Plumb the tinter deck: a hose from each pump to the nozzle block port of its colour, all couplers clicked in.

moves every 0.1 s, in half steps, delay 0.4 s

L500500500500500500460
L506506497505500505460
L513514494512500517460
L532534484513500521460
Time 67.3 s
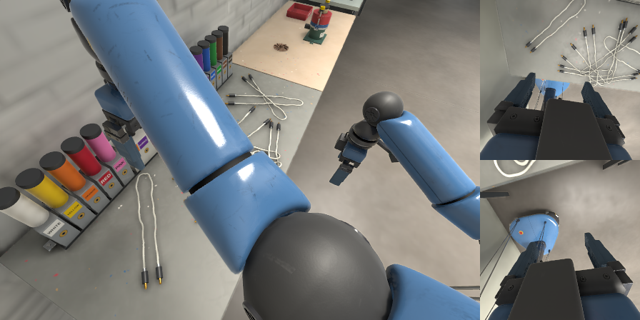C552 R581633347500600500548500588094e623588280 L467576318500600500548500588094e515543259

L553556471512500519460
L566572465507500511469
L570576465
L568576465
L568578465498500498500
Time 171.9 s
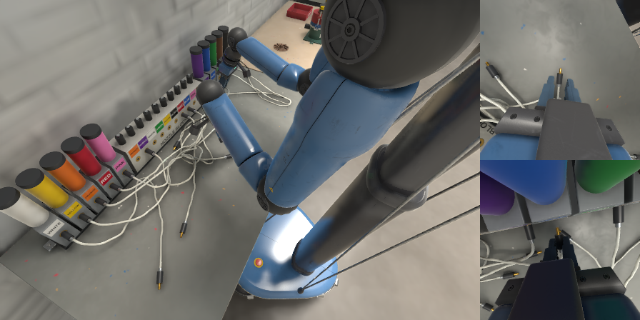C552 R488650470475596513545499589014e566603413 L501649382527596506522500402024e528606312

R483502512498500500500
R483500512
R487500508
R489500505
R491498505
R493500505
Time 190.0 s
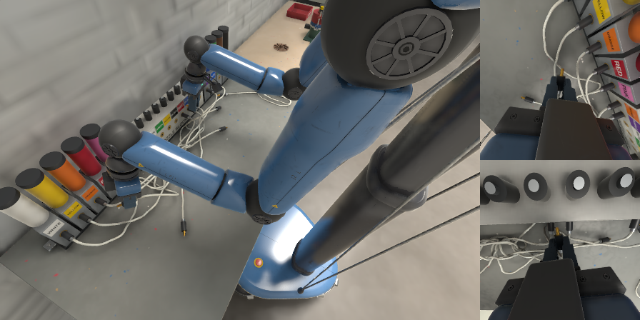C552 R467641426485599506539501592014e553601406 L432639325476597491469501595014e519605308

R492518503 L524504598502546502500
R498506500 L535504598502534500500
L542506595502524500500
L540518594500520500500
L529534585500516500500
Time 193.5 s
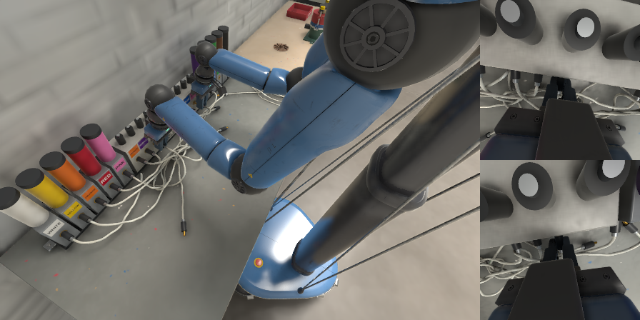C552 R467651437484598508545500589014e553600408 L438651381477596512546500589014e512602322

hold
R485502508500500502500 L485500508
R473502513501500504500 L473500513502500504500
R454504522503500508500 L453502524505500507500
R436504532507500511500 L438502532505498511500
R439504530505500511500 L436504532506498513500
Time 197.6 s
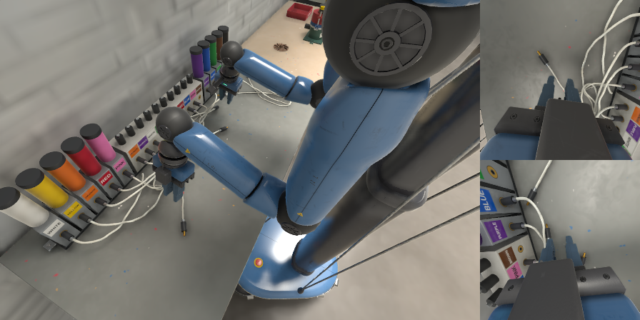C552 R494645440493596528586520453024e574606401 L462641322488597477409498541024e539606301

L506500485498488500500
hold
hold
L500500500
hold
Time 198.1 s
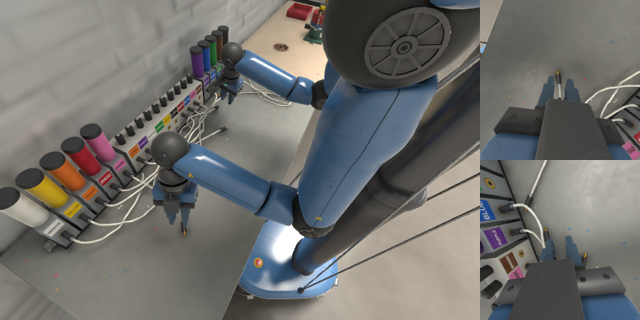C552 R495645440493596528584521450024e574606401 L467643308497597475400498504024e544606300

hold
R496508502498496502500 L499514504500492498500
R493520505495492505500 L497532510498482498500
R485536508489484505500 L494554519498472498500
R477548511485480508500 L493572525498466496500
R470548514485480508500 L494572519498474498500
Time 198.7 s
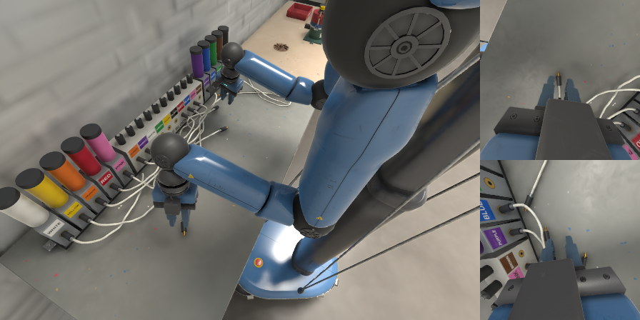C552 R495646440492596527585521451024e574606401 L468644308498597474400498501024e543606300

R466540516489482505500 L497562510500486500500
R462522519494490503500 L501538504
R462504519 L502516500500500500476
R472498516 L502506498500500500500
R485498510
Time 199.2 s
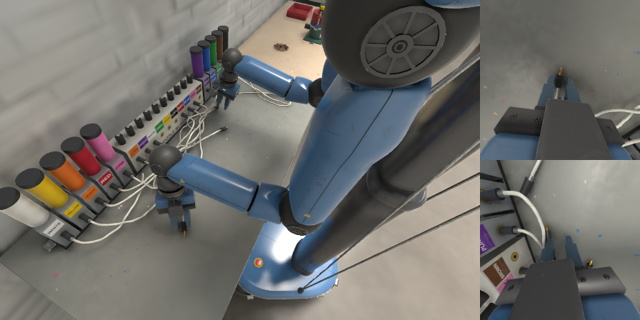C552 R488657444483598514591521463024e571605404 L466662313506596472403500478024e538606302

R493498507500500502500
hold
hold
hold
hold
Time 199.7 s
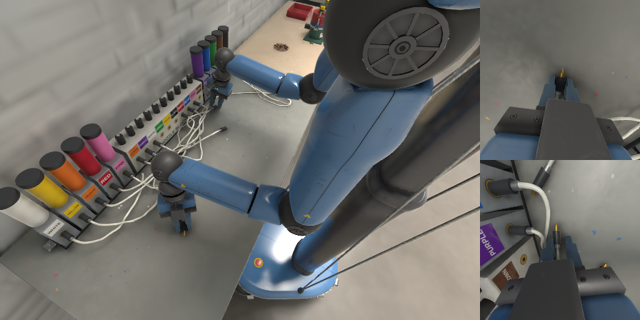C552 R482658446483598512591521464024e565604407 L467664313506596473403500477014e538606302

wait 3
L498500502
hold
hold
L498500500
hold
R498498502
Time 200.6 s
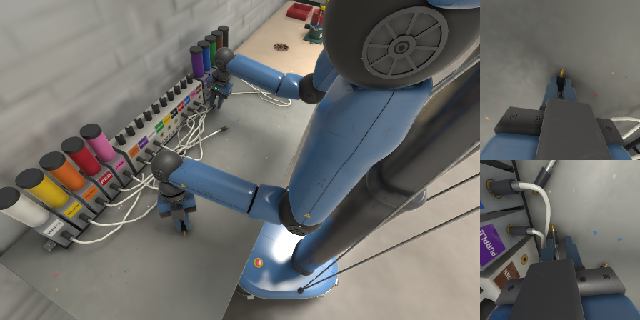C552 R482658446483598512591521464024e565604407 L466664313506596473403500477014e538606302

R504496499
R508490497
R510476497500502498500
R506462499499502494500
R491460507497504488500
R477464513494506487500
R470474518497508488500
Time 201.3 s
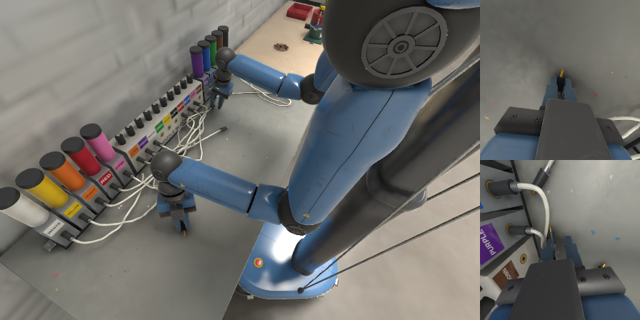C552 R484657446483598512591521464024e566604406 L466664313506596473403500477014e538606302

R470484518497506490500
R477488513
R485488510502502500500
R487488508
hold
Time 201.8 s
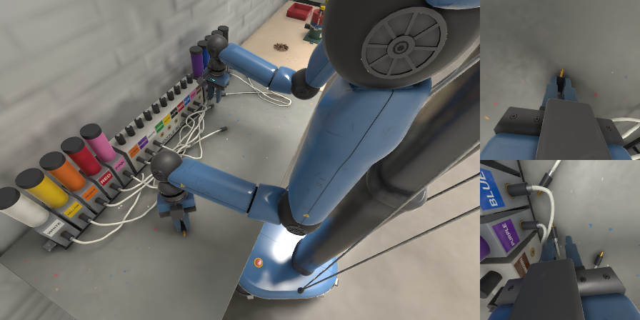C552 R480650447495600508591508460023e555601411 L466664313506596473403500477014e538606302

hold
R497490504
R506490499505500505500
R521490489505500507500
R536490481
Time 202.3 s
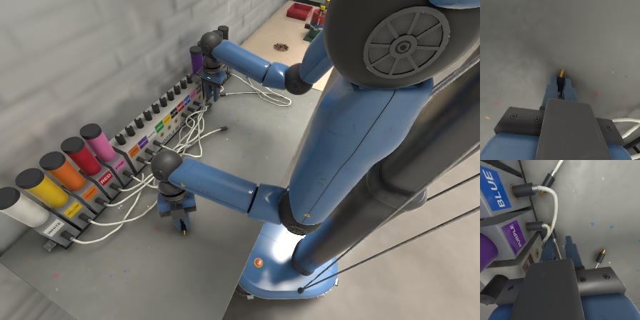C552 R479650448498600506591504458023e553600412 L466664313506596473403500477014e538606302

R547492476505500505500
R549492476
R532484486502500502500
R510476497
R500482502
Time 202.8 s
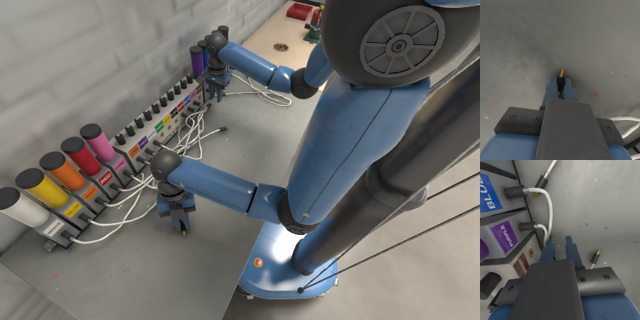C552 R485648445494600508591508459024e563603408 L466664313506596473403500477014e538606302

R498492502
hold
R500498500
hold
hold
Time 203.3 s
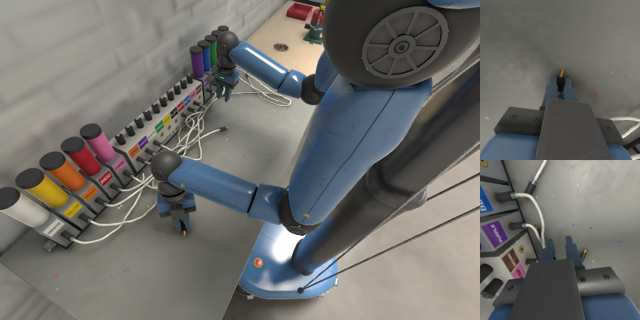C552 R491644443493599509591510459024e566604406 L466664313507596473403500477014e538606302

R489500505501498504500
R475500511499496508500
R458500517498492512500
R444500523498486518500
R439502526498484518500
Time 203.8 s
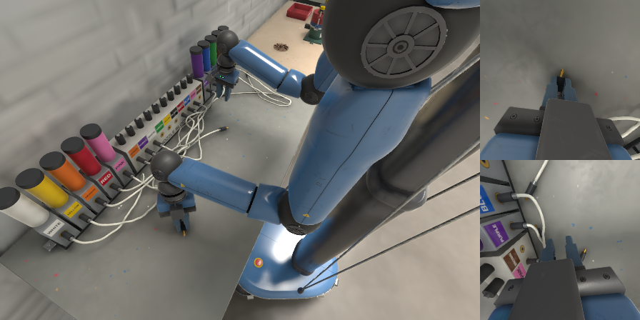C552 R491644443493599509591511459024e566604406 L466664313506596473403500477014e538606302

R444506523498484516500
R462516515498488512500
R479526507499492506500
R492536501501494504500
R500540500
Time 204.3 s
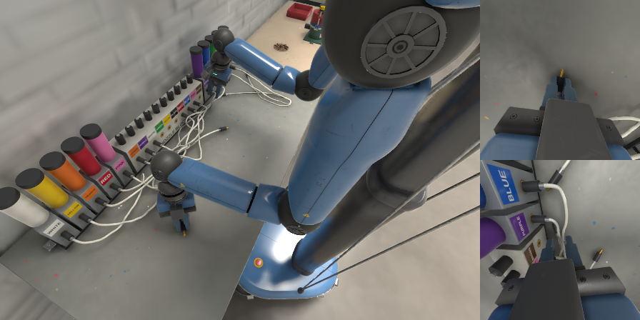C552 R476645449477597505593524470024e560602411 L466664313506596473403500477014e538606302

R508538497502496500500
R512530497502492500500
R511520495500492500500
R507514495
R505510495
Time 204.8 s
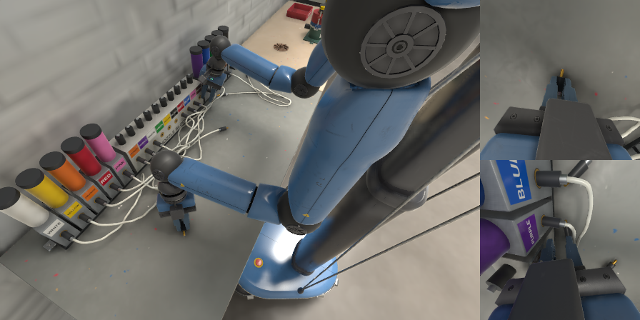C552 R473654450473596504593527475024e560602411 L466664313506596473403500477014e538606302

hold
hold
R511510493497500492500
R517510492496500484500
R519510490496502480500
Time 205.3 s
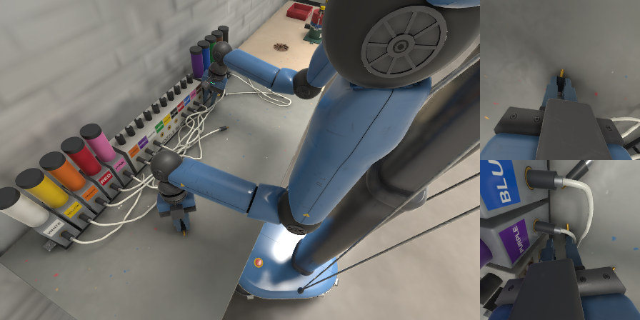C552 R474656450473596504594527479024e561602411 L466664313506596473403500477014e538606302

R521510489496502480500
R519510490496502484500
R517508490497502490500
hold
hold
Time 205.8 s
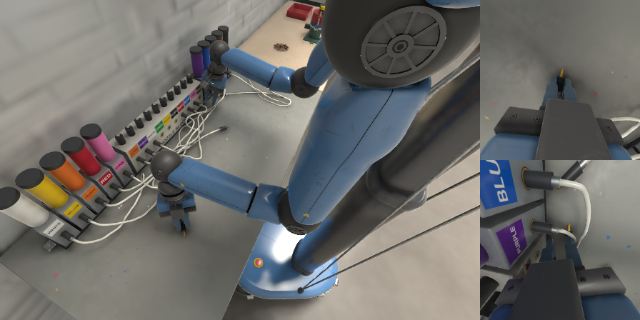C552 R476657449483598503596517479023e557601412 L466664313507596473403500477014e538606302

hold
R501506496498504502490 L500486502502506502500
R492500499499506508500 L501466506504514501500
R488490502501506510500 L500438512508526501500
R488482502503506512500 L496416519510538503500
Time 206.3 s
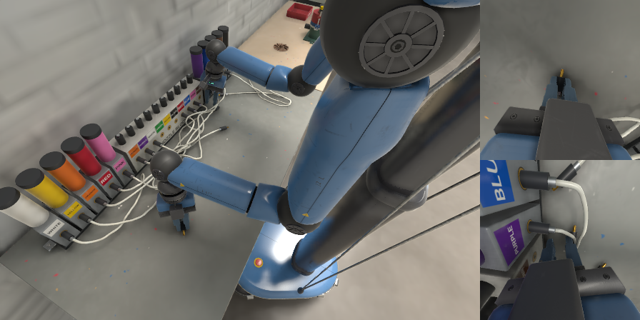C552 R477657449487599503597513479023e557601412 L466664313506596473403500477014e538606302

R492474503505506507500 L488416534508550501500
R498466502502506502500 L480430549504560499500
R502462500500506498500 L467452561502566500500
R508462499499506496500 L462470567500568500500
R528474496499508496500 L459480572498568500500
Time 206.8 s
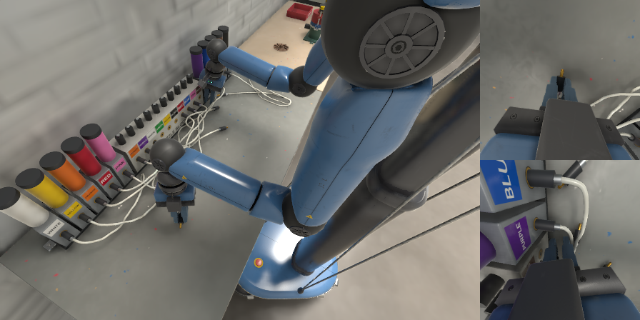C552 R474653449479598506595521475013e558602411 L465647318497598479400499507014e539606301

R551488491501512496500 L459484574496568501500
R567498491501514494500 L465484575496568502500
R572502493499514494504 L471486576498568502500
R566508496499512494500 L476490582498568502500
R554516497501510494500 L482494585498568502500
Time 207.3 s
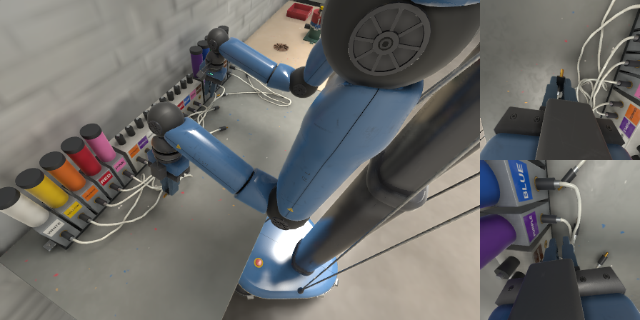C552 R479645449482598507593519469013e561603410 L455639335486598483421499561014e528606307

R532524500 L489498588500568502500
R514528502 L495502589502566504500
R504522501 L502504593502564504500
R502512500 L508504594500560502500
R500504500 L518506596500552502500
